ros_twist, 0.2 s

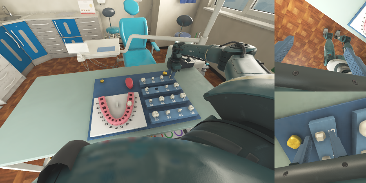R 488 -553 52, 0 0 -100, -95 32 -1, 38. L 361 321 471, 0 0 -100, 0 -100 0, 110. Base. Head -30 48. Camera 97 -39 534, 58 -33 -74, -50 -87 0

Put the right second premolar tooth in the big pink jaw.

right_twist: {linear: {x: 0.000, y: 0.000, z: 0.000}, angular: {x: 0.00, y: 0.00, z: 0.00}}
right_gripper: {position: 0.007}
left_twist: {linear: {x: 0.000, y: 0.000, z: 0.000}, angular: {x: 0.00, y: 0.00, z: 0.00}}
left_gripper: {position: 0.110}
cmd_vel: {linear: {x: 0.000, y: 0.000}, angular: {z: 0.00}}
head: {pan: 0.00, tilt: 0.00}
